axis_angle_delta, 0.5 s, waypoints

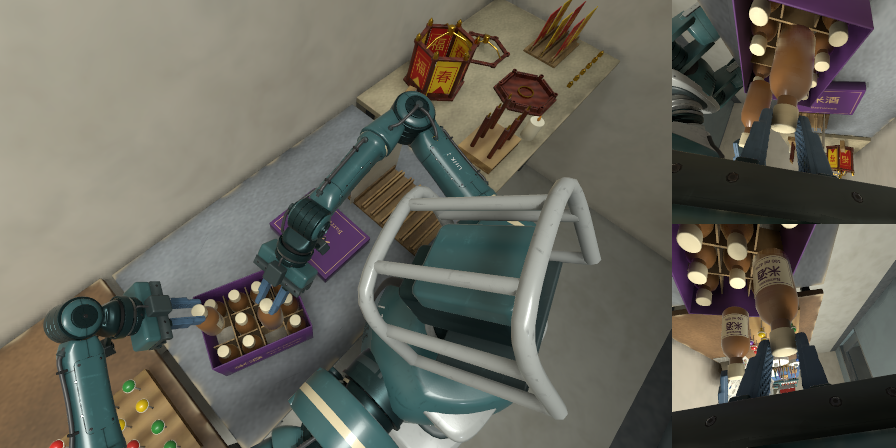R 308 159 287, -7 64 -77, -99 -12 -1, 26. L 394 273 283, -23 -60 -77, 94 -35 0, 26. Base. Camera 89 227 1008, 31 -36 -88, -71 -71 4

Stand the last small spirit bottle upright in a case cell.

right position: -1.1 1.7 -0.2; rotation: 0.46 -0.07 0.89 0.6; gripper: 0.0
left position: 0.0 0.1 0.0; rotation: -0.22 0.65 0.73 0.4; gripper: 0.0
base: 0.0 0.0 0.0
